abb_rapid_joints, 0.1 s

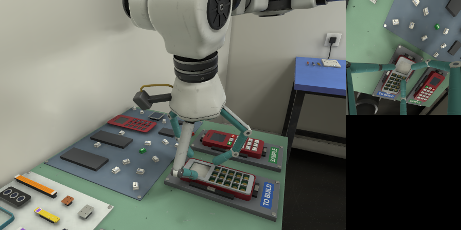R joints 92 -3 -95 97 -97 98 -14, 359 141 821, 8 -18 -98, 41 -89 20, 45, tips 0 -30 173, 25 14 173, -25 14 174. Torso joints 276. Base. Camera 116 402 1105, 70 -57 -43, -63 -78 -1
MoveAbsJ [92.1,-3.3,-94.6,97.1,-96.9,97.5,-14.0], vmax, fine, tool0;
g_MoveTo 45.3;
Set_thumb [0.0,-29.6,173.2];
Set_index [25.0,14.5,173.3];
Set_middle [-24.9,14.3,174.0];
Set_torso [276.3];
Set_base [0.0,0.0,0.0];

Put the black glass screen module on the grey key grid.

MoveAbsJ [91.3,-3.8,-95.5,96.5,-97.9,96.8,-14.0], vmax, fine, tool0;
g_MoveTo 45.5;
Set_thumb [0.0,-29.3,171.7];
Set_index [23.7,14.0,171.2];
Set_middle [-24.6,13.9,172.0];
Set_base [0.0,-0.2,0.0];
